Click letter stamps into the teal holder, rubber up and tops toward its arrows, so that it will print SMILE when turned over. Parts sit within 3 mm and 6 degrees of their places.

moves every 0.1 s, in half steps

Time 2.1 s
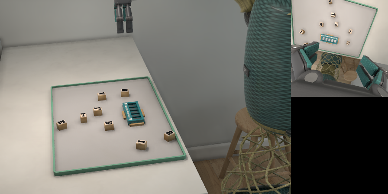C527 R481635647500600500488500599112e547547743

R500500500500500500460
R506506490500502500460
R514518476500504500460
R525534455500514500463
R536548435500528500500e501484434
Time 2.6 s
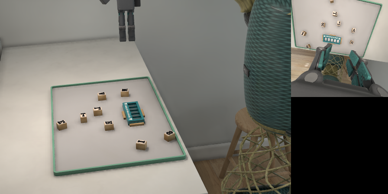C527 R485641640500600500496500600050e546546738

R545560418500540500500e504480412
R553568409500546500500e510478394
R554570406498550501500e514480385
R554570406498550501500e518486380
R552572407498550501500e521492377
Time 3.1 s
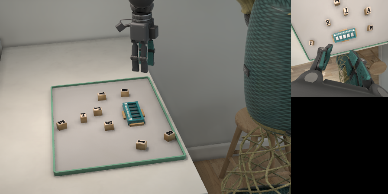C527 R499659616500600501539499592050e549541709

R551578410498552501500e521500374
R551582412497552499500
R547586417497550499500
R540586426498546501500e514524385
R534580436498538501500e493532416
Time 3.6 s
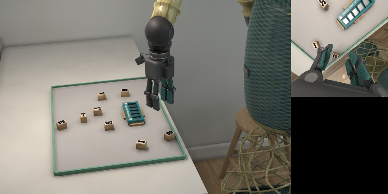C527 R511682594500600501576499565050e555544675

R527562454497526499500e477530453
R516542472497512499500e468526481
R508520486498504501500e474516499
R503506494
hold
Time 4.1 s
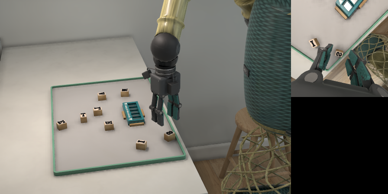C527 R514690589500600500581500558050e550549669

hold
R500502500
R501516502
R503532501
R504544500500498500500e473522490
R504550500e459530496
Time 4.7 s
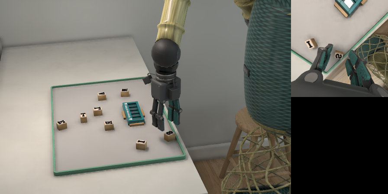C527 R515696589500600500581500559050e547552667

R501544502e464528498
R500528500e476520498
R502512499
hold
hold
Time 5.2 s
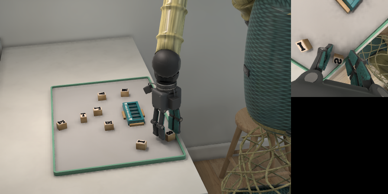C527 R515703589500600500581500559050e541556666

R500500500500500500470
hold
hold
hold
hold
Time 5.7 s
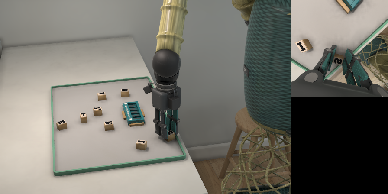C527 R515703589500600500581500559029e541556666

hold
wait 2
R500480500
R499460503500496500500
R495444512500478500500
R488440523500454500500e473490576
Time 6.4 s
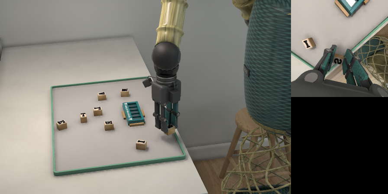C527 R515696590499600500576500564029e542553671

R477454536500432500500e449506595
R468474549502414499500e436524600
R467490554502408499500e432536598
R467498554502406499500e433542595
R467500554500406500500e438546592
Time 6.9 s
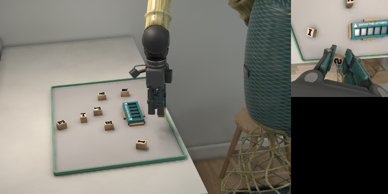C527 R508689601500600500519500598029e526559697

R467502554501406502500e443550593
R468502556501406502500e450552589
R468500556503406501500e455552586
R465500555502408499500e462554585
R467500554500408500500e469554581
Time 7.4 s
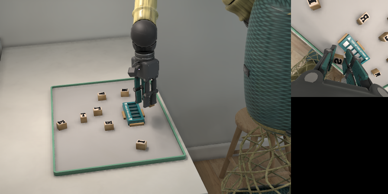C527 R499689616500600500436500576029e513574722

R467502554501406502500e474554578
R467502554501406502500e478552573
R467510554502410499500e480554569
R469516550500418500500e484550563
R478520538501444502500e489538544
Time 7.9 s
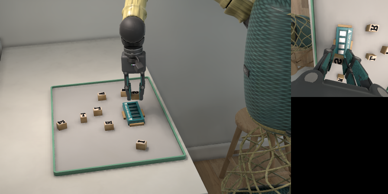C527 R489691632500600500400500495029e507588742

R486518524501472502500e494522522
R493510509
R498502501500498500500
hold
hold
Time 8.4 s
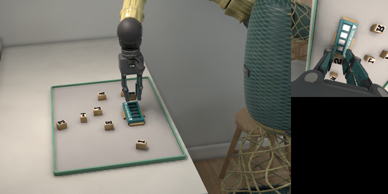C527 R487693635500600500402500482029e506591746

R501508502
R500518504500498500500
R499522503
R498522501
R500520500
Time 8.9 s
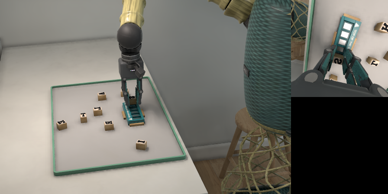C527 R487698636500600500402500481029e505593745

R502516499
R502514499
R500518500e493514500
R498518501e493514500
R498514501e495510499
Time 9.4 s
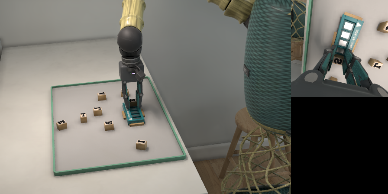C527 R487700636500600500402500481029e504594744

R500516500
hold
hold
R500506500
R500498500
R500496500
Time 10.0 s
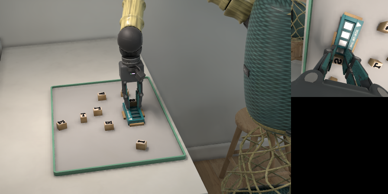C527 R487700636500600500402500481029e504594745

R500494500
hold
hold
R500498500
R500500500500500500521
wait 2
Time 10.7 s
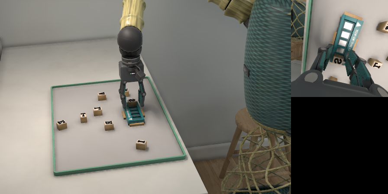C527 R487700636500600500402500481050e504594744

R500502500
hold
hold
hold
R502480499500502500500
R500462500500510500500e511484507
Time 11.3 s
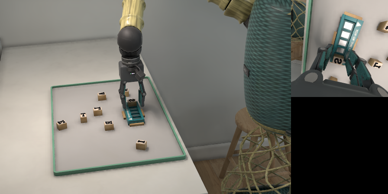C527 R487699636500600500402500481050e505593745

R499454505500540500500e519472509
R498458513500572500500e527458507
R496466521500588500500e532452507
R495476526500592500500e533454509
R491486533500596500500e531458510
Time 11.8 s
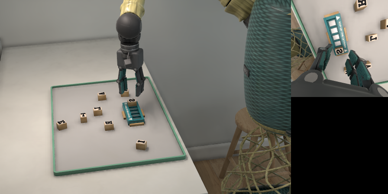C527 R486689640500600500410500543050e512583747

R491494536500596500500e530460508
R492498537499594498500e531460505
R492500537499596498500e533460501
R492498537500596500500e533460497
R492498537502596499500e533458492
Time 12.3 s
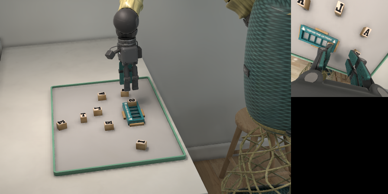C527 R483689650500600499478500598050e521572748

R491498536502594499500e533458490
R491500536500594500500e534458487
R491500536500596500500e536458482
R491502536500596500500e535458477
R491506536500594500500e533460469
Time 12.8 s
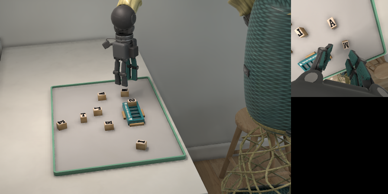C527 R481689659500600500556500583050e530561745

R492510535502594499500e531460461
R493516532502596499500e527464454
R494522529500590500500e520470451
R494524525501568502500e511480459
R497522518501540502500e502492471
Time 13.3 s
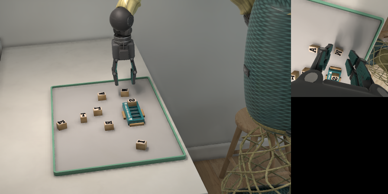C527 R478694668500600500600500508050e536552734

R498514508500518500500e500498484
R499504503e499500494
Re499500498
hold
hold
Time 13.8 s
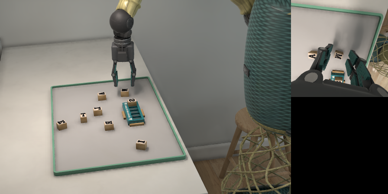C527 R478696670500600500600500500050e536552732

R502516499
R503530501
R501534502
R501526502500502500500e486512492
R501514502
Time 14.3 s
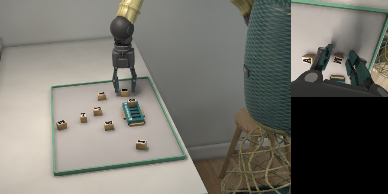C527 R479702670500600500600500499050e532554729

R500504500
hold
R501500497500500500470
R500500500
hold
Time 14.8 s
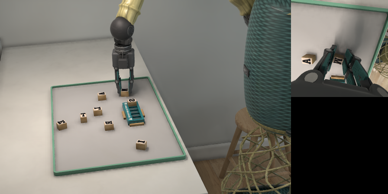C527 R478703670500600500600500499029e532555729

hold
hold
hold
R502478499
R501458497500494500500
R504446491500470500500e518492538
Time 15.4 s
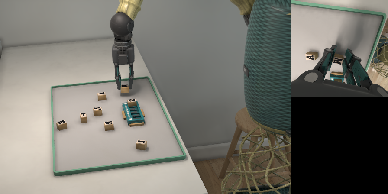C527 R479697670500600500600500504029e535553731

R503448482500444500500e508506553
R505460474500422500500e492522553
R508474465502408499500e476534551
R509486460502402499500e468540540
R508494458500400500500e464542530
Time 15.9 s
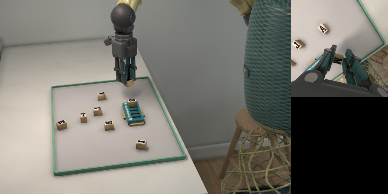C527 R480689661500600501567499574029e532559743

R510500457500402500500e461544525
R510500457500402500500e460546519
R510500457500402500500e462544515
R510500457500402500500e464544510
R510500457500402500500e464544505
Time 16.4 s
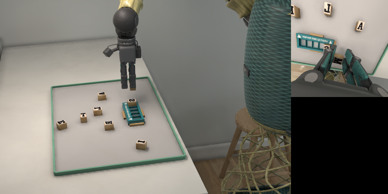C527 R483688650500600501481499598029e521570748

R510500457500402500500e466542501
R511500459500400500500e466542497
R511502459500402500500e466542494
R510504457499402498500e467542491
R510506457499402498500e467542487
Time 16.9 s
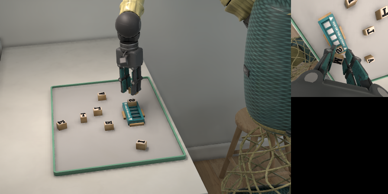C527 R486689638500600500410500544029e512582746

R510508457500400500500e468542484
R511512459500406500500e468542481
R508518465500430500500e474534480
R505518474498460501500e483522482
R504512486498482501500
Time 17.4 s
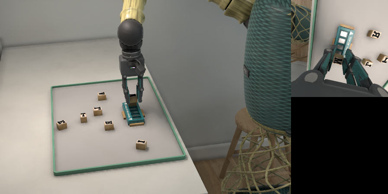C527 R488693629500600500402500482029e505591741

hold
hold
hold
hold
R500508500
R501518502
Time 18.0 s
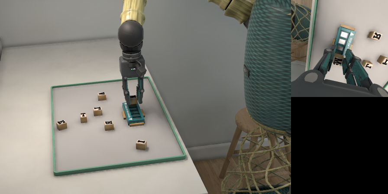C527 R488694630500600500402500481029e504592741

R501524502
R500522500
R502518499
R502516499
R500516500
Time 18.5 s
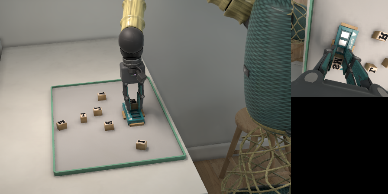C527 R488699630500600500402500481029e503594739

R500516500e493512500
R500514500
R500518500
hold
hold
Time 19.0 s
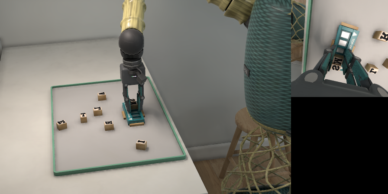C527 R488700630500600501402500481029e502594739

R500506500
R500498500
R500496500
R500494500
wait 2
R500498500
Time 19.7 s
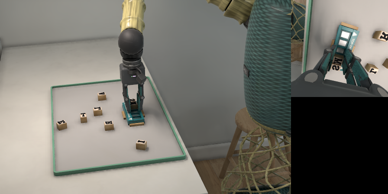C527 R488700630500600500402500481029e503594739

R500500500500500500521
R500502500
hold
hold
hold
hold
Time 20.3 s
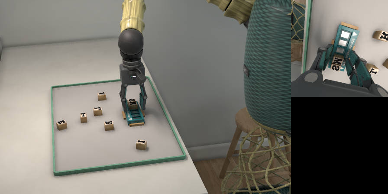C527 R488700630500600500402500482050e503594739

R502480499
R501460495e509486507
R503444470500508500500e507478484
R507446440500518500500e504472451
R507464405500524500500e498474413
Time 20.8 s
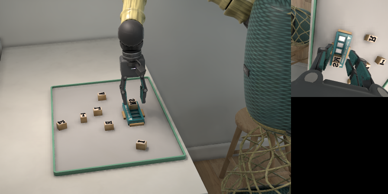C527 R488690624500600500401500488050e504590735

R510486383500528500500e493486386
R511500373500530500500e494494374
R511502373500530500500e497498372
R511500373498530501500e503500375
R512504375498530501500e508506379
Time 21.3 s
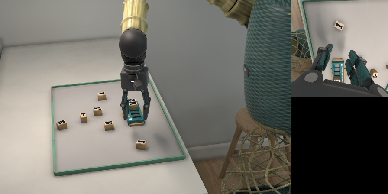C527 R491689591500600501401500515050e504587702

R510516390498526501500e508514391
R507530413498522501500e506520411
R504532444498514501500e502520443
R503528473
R499516491
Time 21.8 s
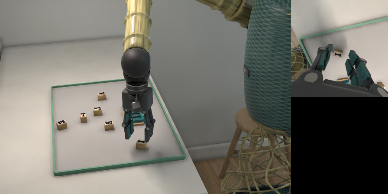C527 R493695570500600501405500531050e505592681

hold
hold
hold
R502516499500498500500
R501532497500494500500
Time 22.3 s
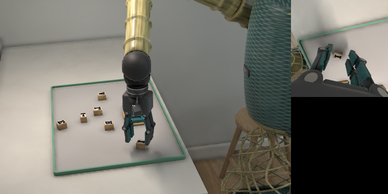C527 R494698570500600500405500530050e505593681

R500536496
R499528498
R501514502500498500500
hold
R500500500
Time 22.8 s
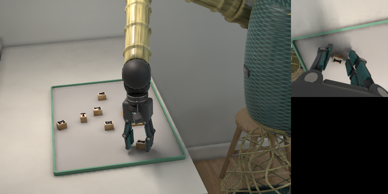C527 R493703570500600500404500528050e504596679

R501500497498500501470
Re497504502
R500500500500500500500
hold
hold
hold
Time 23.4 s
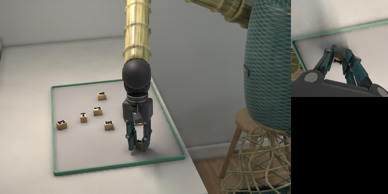C527 R493703570500600500404500528029e503596679

R500482500
R502462503
R501440518500494500500e507472528
R497432539500488500500e502470552
R492450574500480500500e496476581
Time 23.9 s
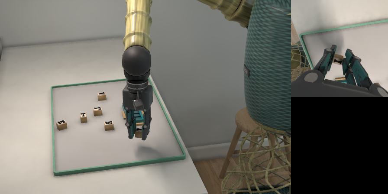C527 R493692573500600500403500523029e504590686

R492476605502474499500e492484605
R492494618502470499500e489496615
R491498619502468499500e492500618
R491502619502468499500e498504615
R490502617502470499500e502506615
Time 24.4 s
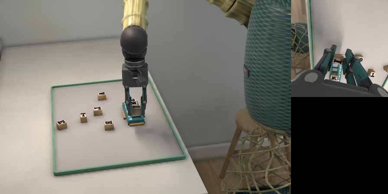C527 R491689604500600499400500496029e503588716

R492508602502474499500e504510597
R495518582502480499500e503514577
R497522555502488499500e500512548
R498518532e499508526
R498512513e500504507
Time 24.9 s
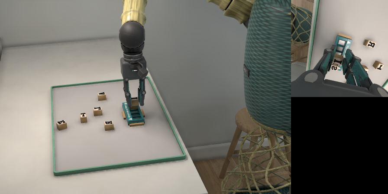C527 R489692623500600500402500481029e503591735

Re500504500
hold
hold
hold
hold
R500508500500498500500
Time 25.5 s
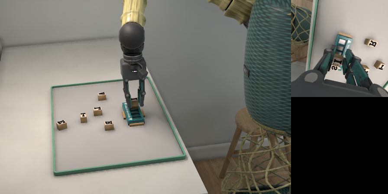C527 R489693623500600500402500481029e503592735

R500516500
R500522500
R500522500
R500520500
R500516500
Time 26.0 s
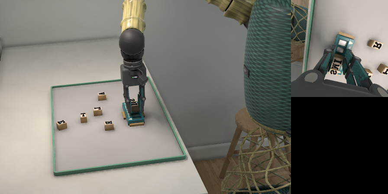C527 R489699623500600500402500480029e502594734

R500514500e495510499
R500516500e493512500
R500518500e495510499
R500514500e496506498
Re497506499
